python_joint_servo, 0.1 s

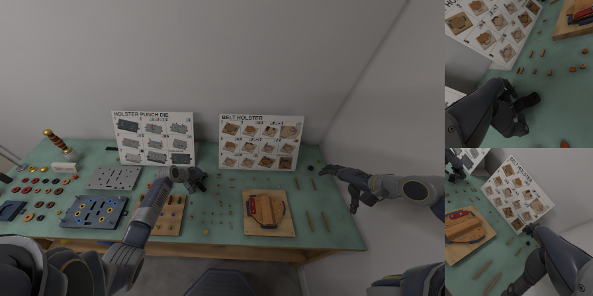R joints 97 87 -107 107 90 -38 -14, 408 -379 232, 0 0 -100, 94 34 0, 96, tips 15 -28 114, 22 121 114, 4 122 116, -12 122 112, -28 115 94. L joints 30 21 -39 65 38 -53 -44, 532 148 12, 0 0 -100, -77 64 0, 22, tips 16 -21 107, 17 -72 108, 6 -44 74, -10 -41 66, -21 -40 59. Torso joints 728. Base. Head 3 48. Camera 112 3 768, 67 4 -74, 5 -100 0
right.servo_j([1.697, 1.515, -1.874, 1.860, 1.577, -0.662, -0.244])
right.gripper.move(0.096)
right.move_thumb(0.015, -0.028, 0.114)
right.move_index(0.022, 0.121, 0.114)
right.move_middle(0.004, 0.122, 0.116)
right.move_ring(-0.012, 0.122, 0.112)
right.move_little(-0.028, 0.115, 0.094)
left.servo_j([0.519, 0.368, -0.688, 1.136, 0.668, -0.918, -0.768])
left.gripper.move(0.022)
left.move_thumb(0.016, -0.021, 0.107)
left.move_index(0.017, -0.072, 0.108)
left.move_middle(0.006, -0.044, 0.074)
left.move_ring(-0.010, -0.041, 0.066)
left.move_little(-0.021, -0.040, 0.059)
torso.move(0.728)
base.move(0.000, 0.000, 0.000)
head.move(0.052, 0.838)

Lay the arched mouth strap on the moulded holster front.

right.move_little(-0.029, 0.118, 0.091)
left.servo_j([0.518, 0.367, -0.687, 1.130, 0.670, -0.910, -0.774])
left.move_thumb(0.017, -0.021, 0.107)
head.move(0.054, 0.838)
